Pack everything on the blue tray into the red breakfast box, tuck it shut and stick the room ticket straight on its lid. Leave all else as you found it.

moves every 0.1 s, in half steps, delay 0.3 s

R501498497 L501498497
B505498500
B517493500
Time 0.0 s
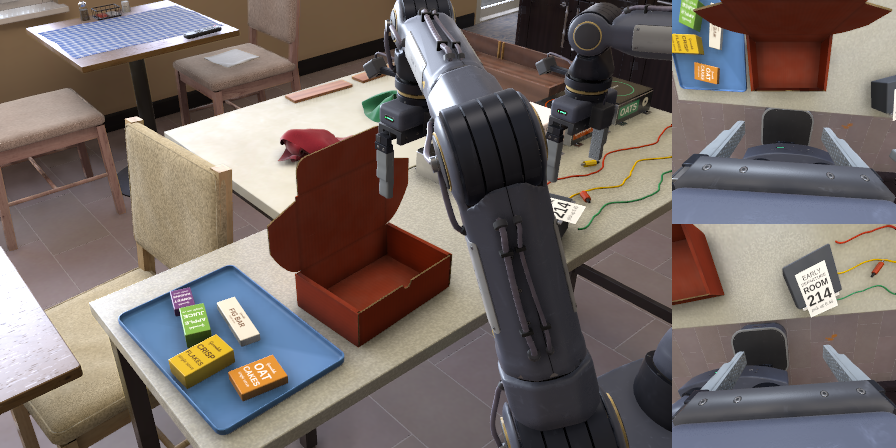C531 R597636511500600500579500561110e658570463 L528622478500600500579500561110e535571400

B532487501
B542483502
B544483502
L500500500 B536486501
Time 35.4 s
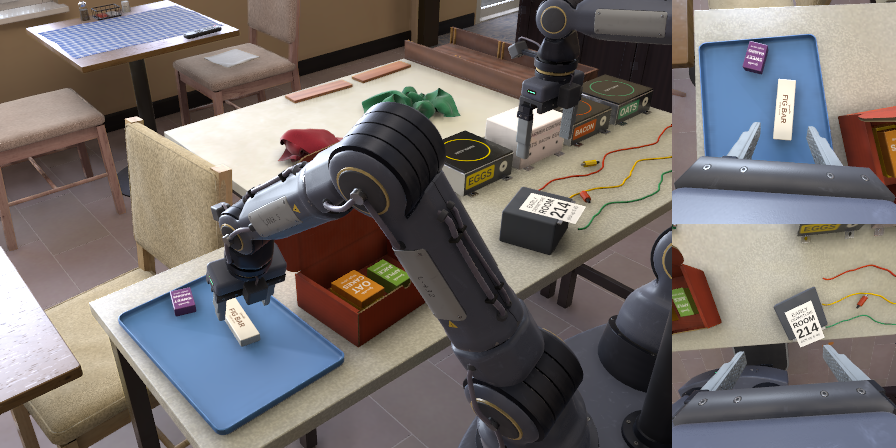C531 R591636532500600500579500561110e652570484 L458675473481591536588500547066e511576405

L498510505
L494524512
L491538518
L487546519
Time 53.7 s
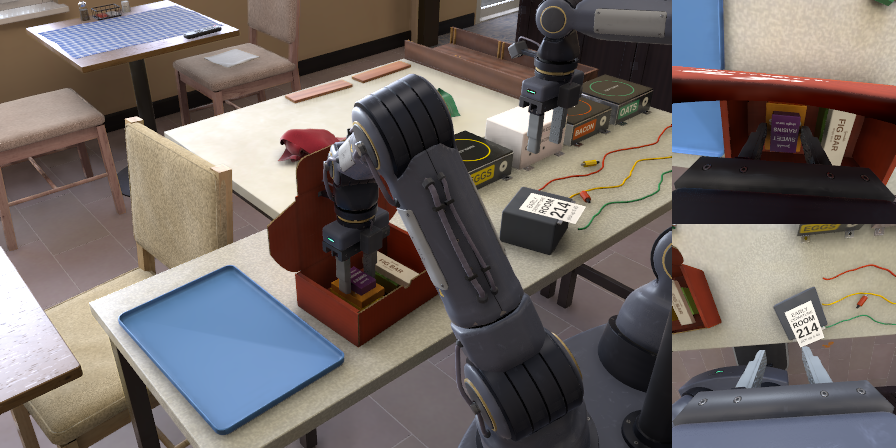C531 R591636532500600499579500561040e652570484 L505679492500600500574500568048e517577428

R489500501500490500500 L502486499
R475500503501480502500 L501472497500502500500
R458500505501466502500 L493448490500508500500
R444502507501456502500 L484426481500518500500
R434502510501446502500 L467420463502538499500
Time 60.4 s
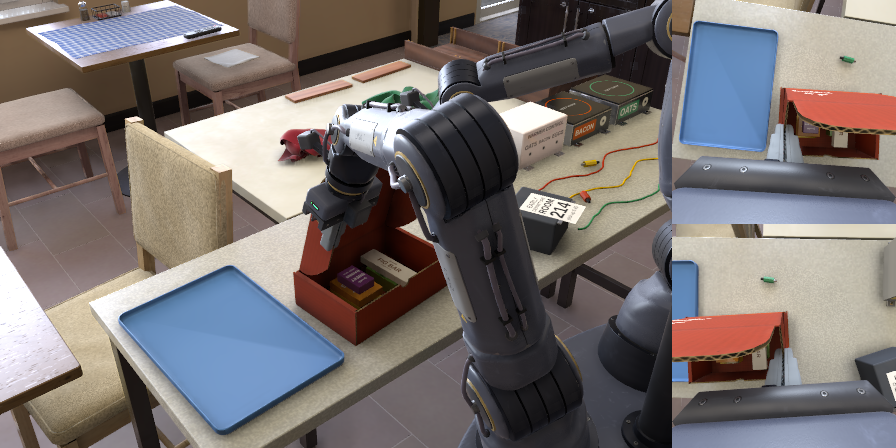C531 R534652515473591530575501566001e623569487 L496652480472591530572499570001e528570389

R515520490514500511500 L510520489512502512500
L505510493
hold
hold
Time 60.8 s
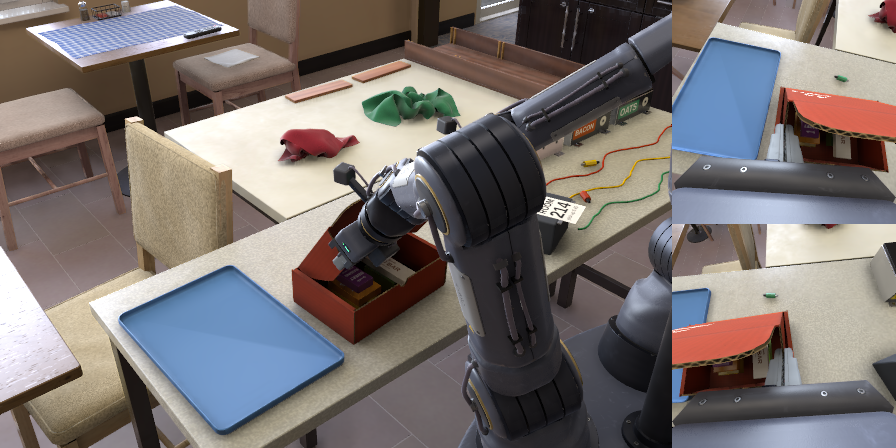C531 R536658511456576548576503565001e625567480 L499658476456576548571497570001e530571383

L503502496498498496540
L505502496498498496540
L503502496498500496540
L503502496498500496540
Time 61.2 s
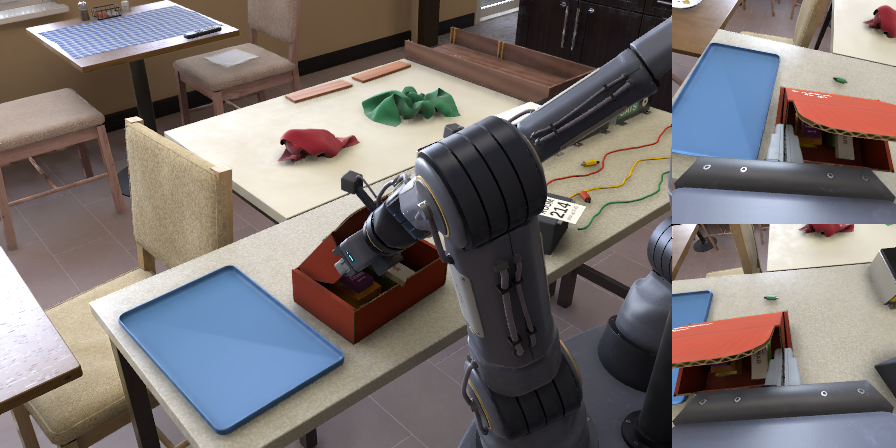C531 R537659511456576548576503565001e625567480 L499659476455575548571497570001e530571383

L503502496498498496540
L503502496498498496540
R504502498 L502500499499500498540
L501498502499500498540
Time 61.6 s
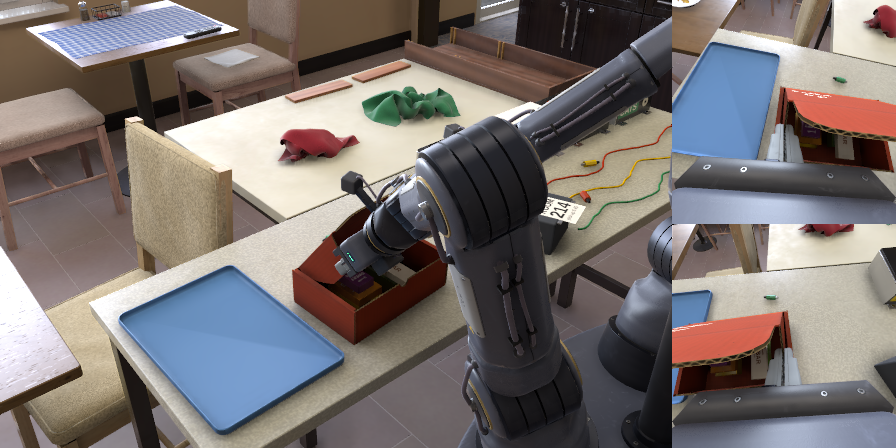C531 R537659511456576548576503565001e625567480 L499659476456575548571497570003e530571383

L503498501500500500540
L502498499500500500531
hold
hold
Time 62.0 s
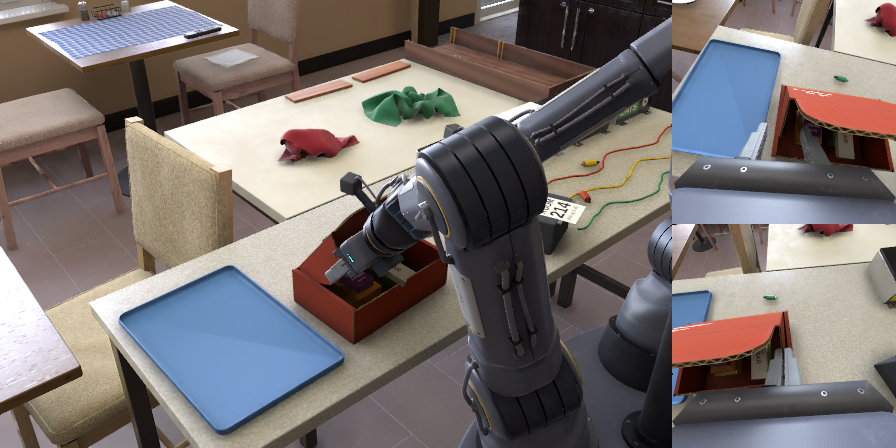C531 R537659511456576548576503565001e625567480 L499659476457576548571496571061e530570383

L505494496
L511486490
L505476473494504496500
L490470452488508488500
